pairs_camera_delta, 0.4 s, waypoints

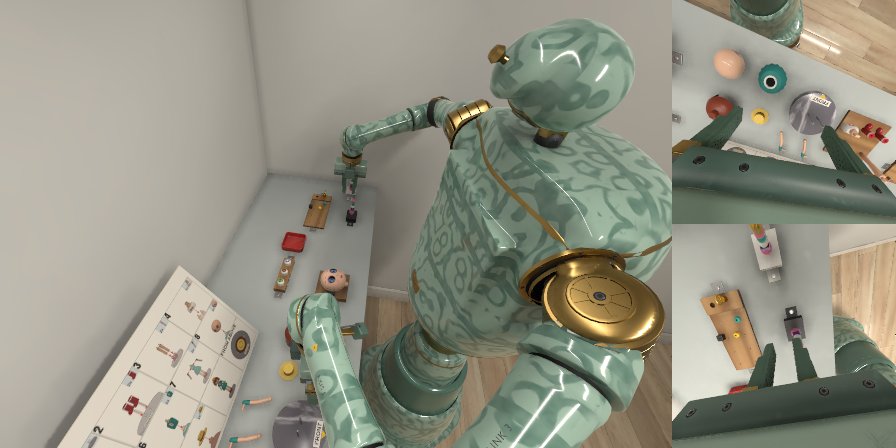R 48 -129 1139, -4 72 69, 99 13 -7, 25. L -44 304 646, -4 72 69, -1 69 -72, 110. Base. Camera 1675, 5 -72 -70

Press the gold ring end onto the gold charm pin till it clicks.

R: position x=-75 y=-36 z=+68 rotation rx=+0.1 ry=-0.1 rz=+0.2 grip=-3 | L: position x=-1 y=+0 z=+0 | base forward=+0 left=+0 turn_left=+0.0
